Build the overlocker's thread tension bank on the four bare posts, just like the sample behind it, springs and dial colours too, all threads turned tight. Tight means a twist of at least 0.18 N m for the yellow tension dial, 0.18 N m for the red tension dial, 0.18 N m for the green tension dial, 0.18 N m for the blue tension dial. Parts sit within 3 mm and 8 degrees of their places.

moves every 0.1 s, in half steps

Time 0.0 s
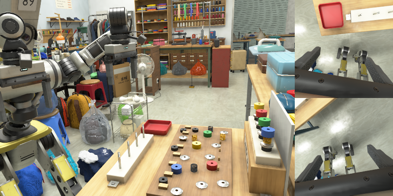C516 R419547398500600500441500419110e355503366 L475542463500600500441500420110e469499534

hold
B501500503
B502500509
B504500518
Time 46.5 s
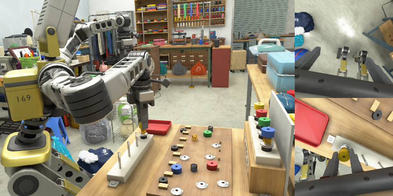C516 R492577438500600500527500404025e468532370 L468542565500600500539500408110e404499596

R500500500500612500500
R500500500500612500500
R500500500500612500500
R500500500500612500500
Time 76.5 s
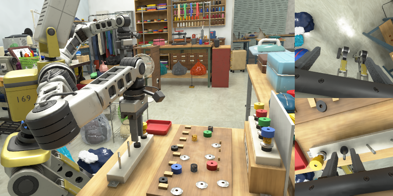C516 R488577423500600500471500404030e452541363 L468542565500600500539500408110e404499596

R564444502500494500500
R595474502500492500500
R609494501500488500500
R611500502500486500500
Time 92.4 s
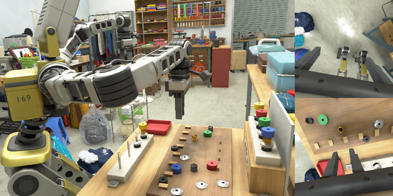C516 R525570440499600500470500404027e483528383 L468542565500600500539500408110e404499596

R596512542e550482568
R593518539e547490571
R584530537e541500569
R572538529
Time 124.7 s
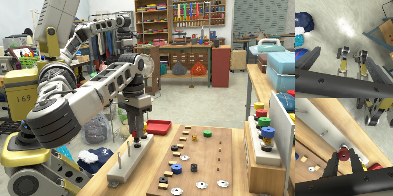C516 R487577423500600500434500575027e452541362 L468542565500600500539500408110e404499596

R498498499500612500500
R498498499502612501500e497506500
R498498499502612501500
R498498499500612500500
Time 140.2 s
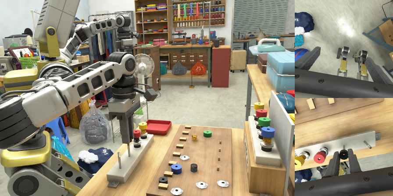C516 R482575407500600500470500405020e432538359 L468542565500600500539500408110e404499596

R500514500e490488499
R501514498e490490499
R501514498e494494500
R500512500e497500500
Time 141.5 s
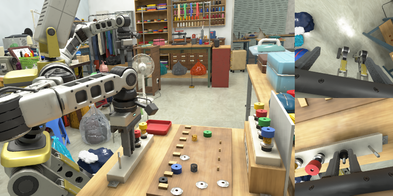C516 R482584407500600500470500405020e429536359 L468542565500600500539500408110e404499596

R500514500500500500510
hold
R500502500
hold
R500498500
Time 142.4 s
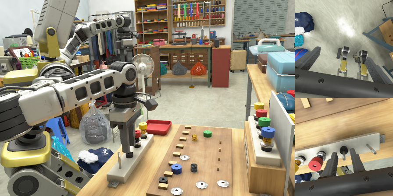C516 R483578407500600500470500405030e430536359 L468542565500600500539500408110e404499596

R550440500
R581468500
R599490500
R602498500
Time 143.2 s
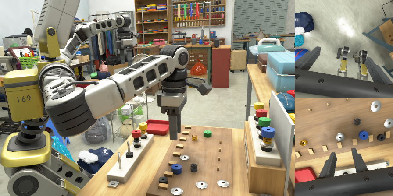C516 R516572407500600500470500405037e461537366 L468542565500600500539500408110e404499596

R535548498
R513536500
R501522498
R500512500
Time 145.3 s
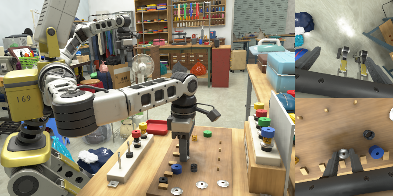C516 R522590407500600500470500405026e462538367 L468542565500600500539500408110e404499596

R500480500
R497458500
R482432500
R460418500
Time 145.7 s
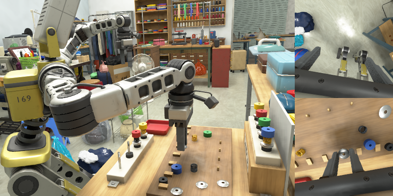C516 R520581407500600500470500405026e461537366 L468542565500600500539500408110e404499596

R432432500
R409456502
R397480502e428494473
R392496501e416498476
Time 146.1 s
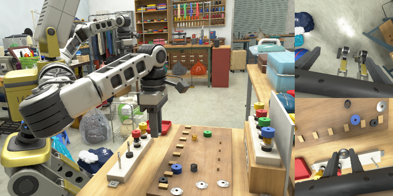C516 R502570407501600499470500405026e450535362 L468542565500600500539500408110e404499596

R399504501e420502483
R414506503
R439510501
R463514500
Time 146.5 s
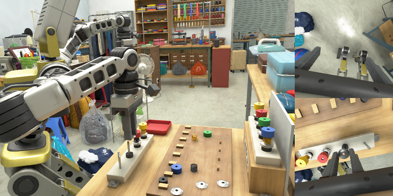C516 R483572407501600500470500405026e434535359 L468542565500600500539500408110e404499596

R483514501
R494510500
hold
hold
hold
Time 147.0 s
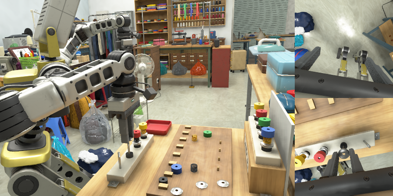C516 R482573407500600500470500405026e431535359 L468542565500600500539500408110e404499596

R500506500
R500510500
R500514500
R502514501
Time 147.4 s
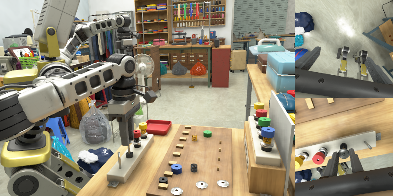C516 R482576407500600500470500405026e431535359 L468542565500600500539500408110e404499596

R500514500
R500514500
R500512500
R500508500
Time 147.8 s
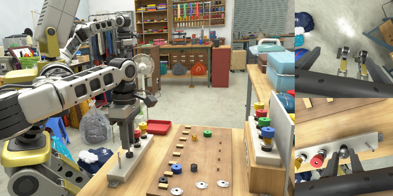C516 R482578407500600500470500405026e430535359 L468542565500600500539500408110e404499596

R500504500
hold
hold
R500508500
R500516500
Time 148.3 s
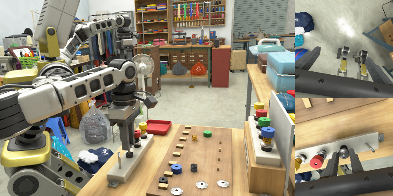C516 R482580407500600500470500405026e430535359 L468542565500600500539500408110e404499596

R500520500
R500520500
R500516500
R500510500500500500510
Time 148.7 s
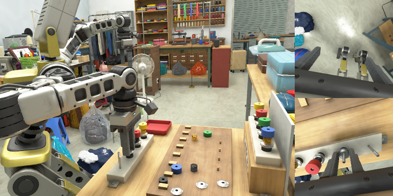C516 R482584407500600500470500405026e429534359 L468542565500600500539500408110e404499596

hold
hold
hold
R500496500
R500482500
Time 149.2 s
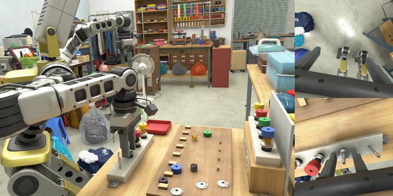C516 R482584407500600500470500405036e429534359 L468542565500600500539500408110e404499596

R501464498
R512442492
R527432481
R551452465
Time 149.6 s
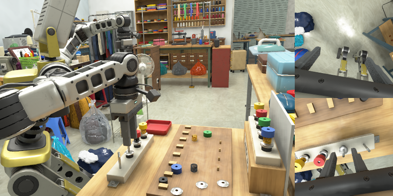C516 R485573405500600500470500405036e432534359 L468542565500600500539500408110e404499596

R572478449
R584494440
R584500440
R584502440
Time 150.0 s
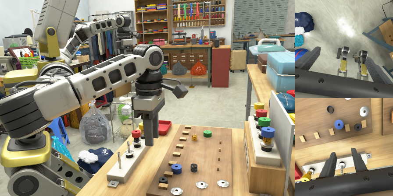C516 R499570395500600500470500405036e441534360 L468542565500600500539500408110e404499596

R586504439
R584512440
R582520441
R572534449
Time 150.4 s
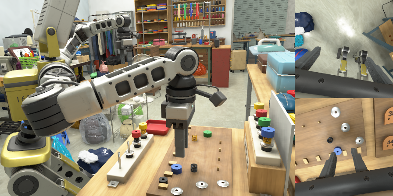C516 R519572381499600501470500405036e452535363 L468542565500600500539500408110e404499596

R559546458
R535544474
R516536487
R504524495
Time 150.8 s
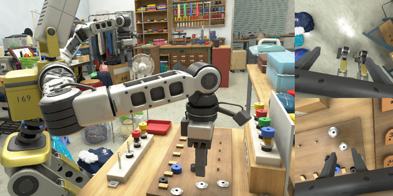C516 R528580375500600500470500405036e457536365 L468542565500600500539500408110e404499596

R501514498
R500506500
hold
hold
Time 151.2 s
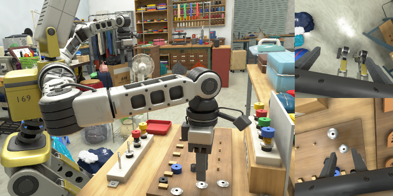C516 R528582375500600500470500405036e457536364 L468542565500600500539500408110e404499596

hold
R500516500
R500530500
R500534500
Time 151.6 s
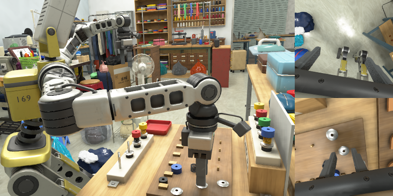C516 R528586375500600500470500405036e457536364 L468542565500600500539500408110e404499596

R500528500
R500518500
R500508500
hold
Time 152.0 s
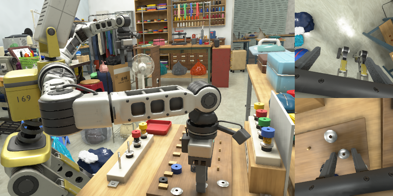C516 R528590375500600500470500405036e457536364 L468542565500600500539500408110e404499596

hold
R500500500500500500463
hold
hold
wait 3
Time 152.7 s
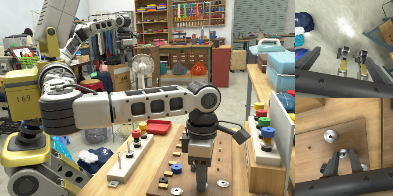C516 R528590375500600500470500405026e456536364 L468542565500600500539500408110e404499596

R500492500
R500474500
R493450505
R484426513
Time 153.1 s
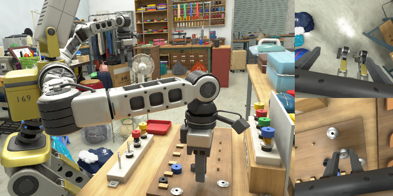C516 R527582375500600500470500405026e456536364 L468542565500600500539500408110e404499596

R465424526
R442440540e469496487
R426462550e453498484
R421484556e448498485
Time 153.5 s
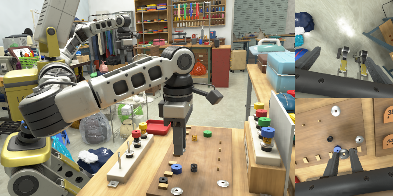C516 R514570384501600499470500405026e450535362 L468542565500600500539500408110e404499596

R417498558
R416502560
R417500561
R417500561
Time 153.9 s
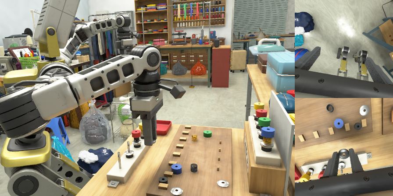C516 R498570396501600499470499405026e439534359 L468542565500600500539500408110e404499596

R421504556
R433506548e474508496
R452510535e483508499
R469514524
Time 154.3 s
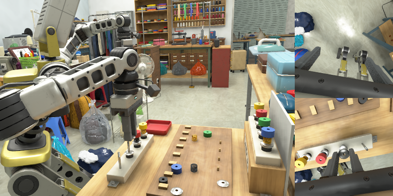C516 R483572406500600499470500405026e432534359 L468542565500600500539500408110e404499596

R484514513
R493510505
R499506502
R500504500
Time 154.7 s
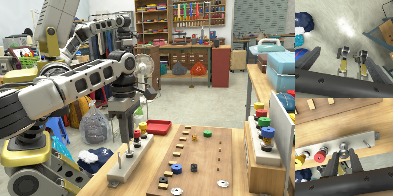C516 R482573407500600500470500405026e431534359 L468542565500600500539500408110e404499596

hold
R500500500
hold
R500502500
R502506501
R502510501
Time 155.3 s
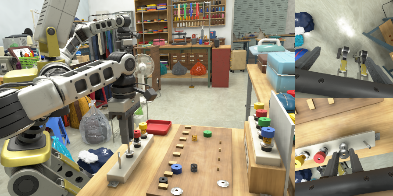C516 R482574407500600500470500405026e431534359 L468542565500600500539500408110e404499596

R500512500
R498514499
R500514500
R501512498
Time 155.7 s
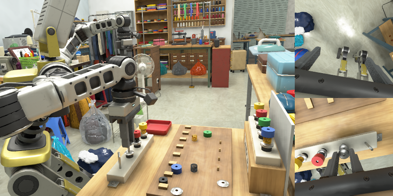C516 R482577407500600500470500405026e430534359 L468542565500600500539500408110e404499596

R500510500
R500508500
hold
hold
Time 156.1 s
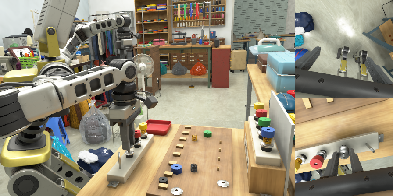C516 R482579407500600500470500405026e430534359 L468542565500600500539500408110e404499596

hold
R500510500
R500522500
R500520500
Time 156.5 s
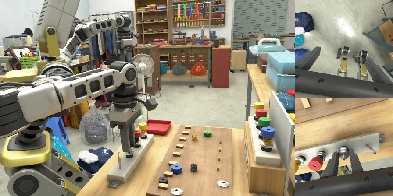C516 R482581407500600500470500405025e429533359 L468542565500600500539500408110e404499596

R500512500500500500510
R500506500
hold
hold
R500498500
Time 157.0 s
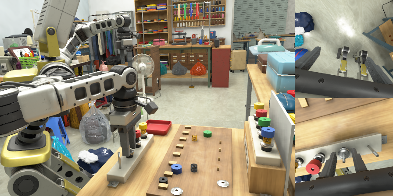C516 R482583407500600500470500405035e429533359 L468542565500600500539500408110e404499596

R500482500
R503464500
R518446494
R539438485500500500491
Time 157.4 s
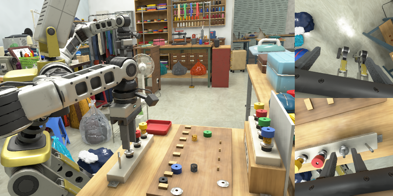C516 R483578407500600500470500405035e431533359 L468542565500600500539500408110e404499596

R566456475
R588482467
R596496464
R598500462
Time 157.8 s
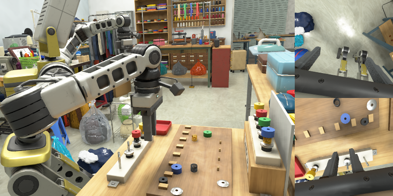C516 R501570400500600500470500405026e444534360 L468542565500600500539500408110e404499596

R598506462
R595516462
R582530468
R567544473
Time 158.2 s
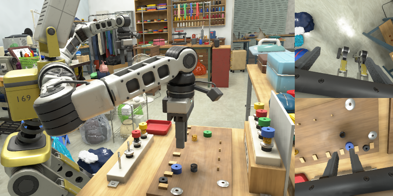C516 R520573393499600500470500405026e457535364 L468542565500600500539500408110e404499596

R541544482
R518538491
R504524498
R501514498
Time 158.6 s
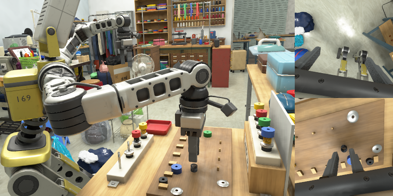C516 R526580390500600500470500405026e459536365 L468542565500600500539500408110e404499596

hold
hold
hold
R500516500
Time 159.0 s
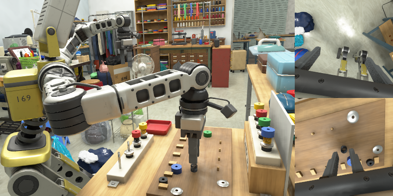C516 R526581390500600500470500405026e459536365 L468542565500600500539500408110e404499596

R500532500
R498534499
R500526500
R500518500
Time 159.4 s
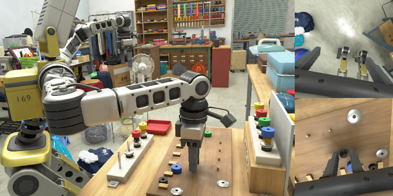C516 R526587390500600500470500405026e458536365 L468542565500600500539500408110e404499596

R500510500
hold
hold
R500500500500500500473
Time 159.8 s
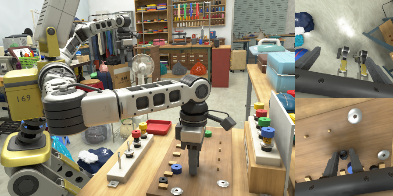C516 R526589390500600500470500405026e458536365 L468542565500600500539500408110e404499596

hold
hold
hold
R500496500
R500482500
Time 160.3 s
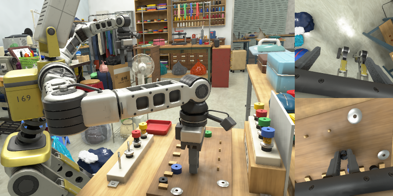C516 R526589390500600500470500405017e458536365 L468542565500600500539500408110e404499596

R499462502
R486436507
R471420512
R445430522
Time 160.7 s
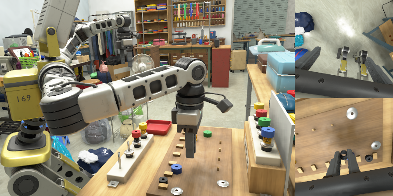C516 R523576392500600500470500405017e457536365 L468542565500600500539500408110e404499596

R422452531e457496482
R408476535e447500482
R404492536
R402500538
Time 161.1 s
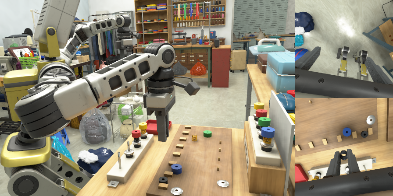C516 R504569399501600499470500405017e446535361 L468542565500600500539500408110e404499596

R402502538
R413506534
R429508529
R452510520
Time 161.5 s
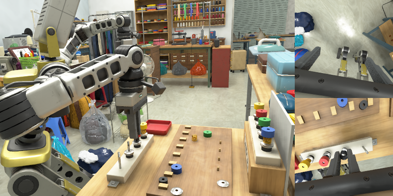C516 R486570406501600499470500405017e434534359 L468542565500600500539500408110e404499596

R471512512
R486512507
R496510502
hold
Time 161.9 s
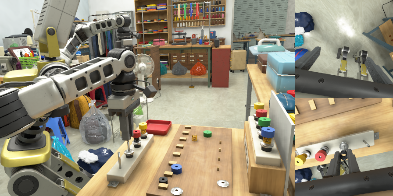C516 R482572407500600500470500405017e431534359 L468542565500600500539500408110e404499596

R500502500
hold
hold
R500504500
R500510500
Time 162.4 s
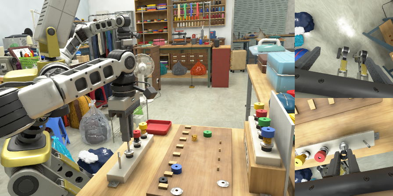C516 R482573407500600500470500405017e431534359 L468542565500600500539500408110e404499596

R500514500
R500514500
R500514500
R500512500
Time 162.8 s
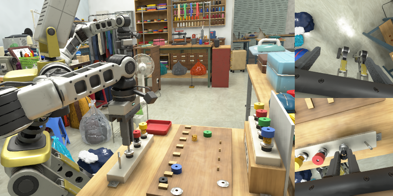C516 R482576407500600500470500405017e430533359 L468542565500600500539500408110e404499596

R500510500
R500510500
hold
hold
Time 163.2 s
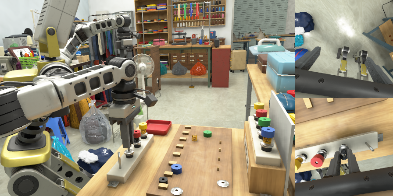C516 R482578407500600500470500405017e430533359 L468542565500600500539500408110e404499596

hold
R500508500
R500516500
R500516500
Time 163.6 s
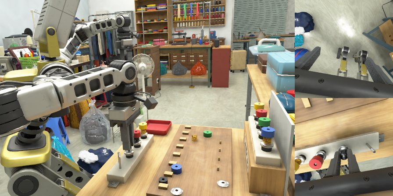C516 R482580407500600500470500405017e429533359 L468542565500600500539500408110e404499596

R500512500500500500510
R500506500500500500509
hold
hold
